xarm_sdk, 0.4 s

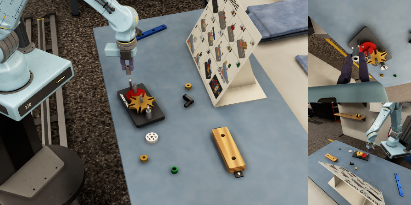R 509 186 119, 1 0 -100, 91 42 1, 16. Camera 1344 -786 1064, -46 60 -66, 83 56 -7
arm.set_servo_cartesian([509.0, 185.6, 119.4, 179.7, 0.3, 115.0])
arm.set_gripper_position(192)

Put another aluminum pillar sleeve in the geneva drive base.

arm.set_servo_cartesian([514.0, 180.4, 112.4, 179.7, 0.5, 115.0])
arm.set_gripper_position(0)
